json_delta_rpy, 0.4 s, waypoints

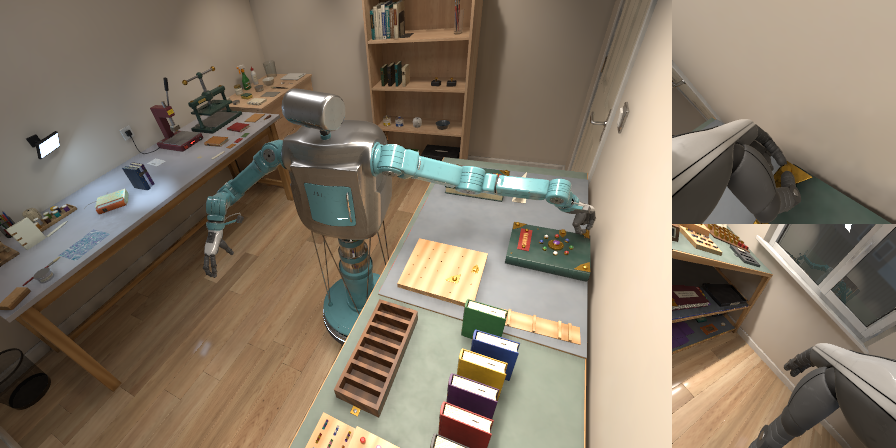R 464 -326 128, 0 0 -100, 100 0 0, 96, tips 15 -12 123, 21 106 124, 4 106 125. L -44 903 69, 25 27 -93, 81 -58 5, 4, tips 18 -32 106, 18 -59 107, 7 -44 67. Base. Camera 1102 554 1014, -67 -38 -63, -37 92 -15

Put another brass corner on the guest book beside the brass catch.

{"right": {"position": {"x": -0.2, "y": -0.3, "z": 0.2}}, "left": {"position": {"x": 4.7, "y": 6.2, "z": -8.8}, "rotation": {"roll": 2.3, "pitch": 1.9, "yaw": 1.3}, "grip": 0.01, "thumb": {"thumb_x": 0.3, "thumb_y": -1.2, "thumb_z": -1.6}, "index": {"index_x": 0.3, "index_y": 3.0, "index_z": -1.4}, "middle": {"middle_x": 0.0, "middle_y": 0.0, "middle_z": -0.1}}, "base": {"forward": -0.1, "left": 0.1, "turn_left": 0.0}}
